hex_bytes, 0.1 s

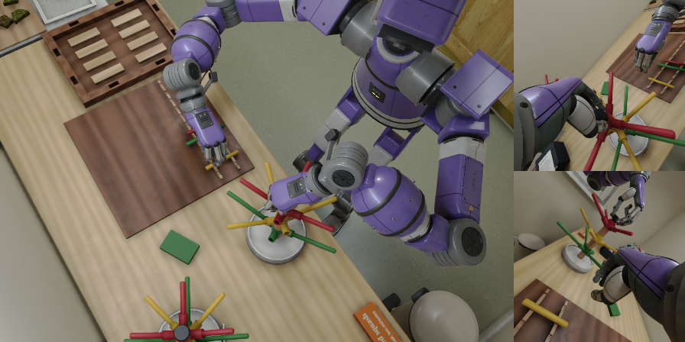R -37 1128 529, 5 94 -33, 53 -31 -79, 14, tips 15 32 124, 23 61 125, 6 62 126, -10 40 66. L 129 1005 366, 9 100 4, 98 -9 20, 21, tips 15 -28 123, 23 -62 125, 4 -66 126, -10 -43 56. Base. Camera 1266, 6 92 40, 100 -6 0

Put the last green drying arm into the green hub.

8396E88888FB8C1812DA380080080080080080080080080080080080080380A8018187E899EEF9800800800800800800800800800800800800800800800
